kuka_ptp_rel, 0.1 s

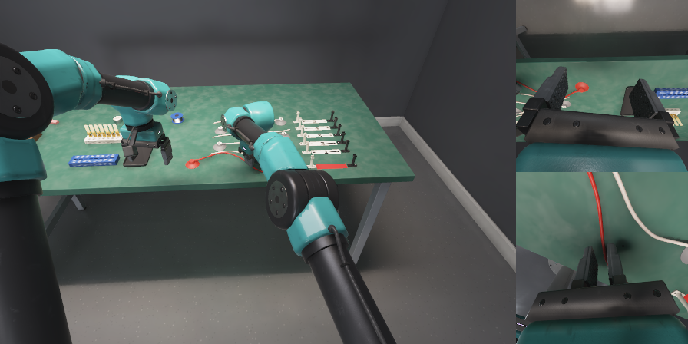R joints -28 81 31 -15 69 159, 808 148 37, 11 13 -98, 81 -59 1, 18. L joints 6 30 92 -24 58 7, 634 411 159, 0 0 -100, 0 100 0, 94. Camera 53 13 659, 74 11 -66, 15 -99 0

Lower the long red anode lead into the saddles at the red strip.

R: PTP_REL {A1 0.04, A2 0.01, A3 -0.01, A4 0.25, A5 -0.03, A6 -0.30}
